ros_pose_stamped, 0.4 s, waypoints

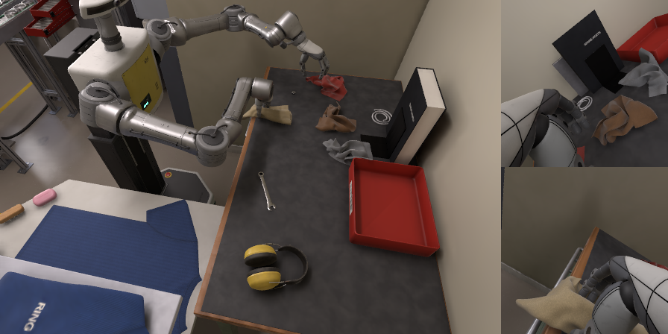R 548 179 941, -8 0 -100, 5 100 0, 46, tips 14 20 134, 24 82 135, 7 82 135, -11 80 131. L 756 283 1092, 13 -2 -99, -98 15 -14, 54, tips 13 -16 134, 25 -86 135, 7 -86 135, -11 -86 132. Base. Camera 727 -835 1820, -14 61 -78, 98 21 -1
right_pose: {position: {x: 0.5476, y: 0.1794, z: 0.9409}, orientation: {x: -0.023, y: -0.999, z: 0.000, w: 0.042}}
right_gripper: {position: 0.0457}
right_thumb: {thumb_x: 0.0136, thumb_y: 0.0201, thumb_z: 0.1340}
right_index: {index_x: 0.0243, index_y: 0.0819, index_z: 0.1353}
right_middle: {middle_x: 0.0066, middle_y: 0.0822, middle_z: 0.1348}
right_ring: {ring_x: -0.0113, ring_y: 0.0803, ring_z: 0.1309}
left_pose: {position: {x: 0.7558, y: 0.2831, z: 1.0917}, orientation: {x: -0.648, y: 0.758, z: -0.053, w: 0.044}}
left_gripper: {position: 0.0539}
left_thumb: {thumb_x: 0.0129, thumb_y: -0.0158, thumb_z: 0.1338}
left_index: {index_x: 0.0249, index_y: -0.0859, index_z: 0.1353}
left_middle: {middle_x: 0.0070, middle_y: -0.0860, middle_z: 0.1351}
left_ring: {ring_x: -0.0113, ring_y: -0.0864, ring_z: 0.1317}
base: {forward: 0.0000, left: 0.0000, turn_left: 0.000}

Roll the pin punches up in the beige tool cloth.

right_pose: {position: {x: 0.5405, y: 0.1795, z: 0.9389}, orientation: {x: -0.021, y: -0.999, z: 0.001, w: 0.044}}
right_gripper: {position: 0.0308}
right_thumb: {thumb_x: 0.0146, thumb_y: 0.0281, thumb_z: 0.1331}
right_index: {index_x: 0.0249, index_y: 0.0778, index_z: 0.1354}
right_middle: {middle_x: 0.0066, middle_y: 0.0809, middle_z: 0.1353}
right_ring: {ring_x: -0.0112, ring_y: 0.0802, ring_z: 0.1316}
left_pose: {position: {x: 0.7559, y: 0.2831, z: 1.0916}, orientation: {x: -0.648, y: 0.758, z: -0.053, w: 0.044}}
left_gripper: {position: 0.0544}
left_thumb: {thumb_x: 0.0126, thumb_y: -0.0159, thumb_z: 0.1341}
left_index: {index_x: 0.0249, index_y: -0.0853, index_z: 0.1353}
left_middle: {middle_x: 0.0069, middle_y: -0.0854, middle_z: 0.1350}
left_ring: {ring_x: -0.0113, ring_y: -0.0859, ring_z: 0.1317}
base: {forward: -0.0002, left: 0.0000, turn_left: 0.000}
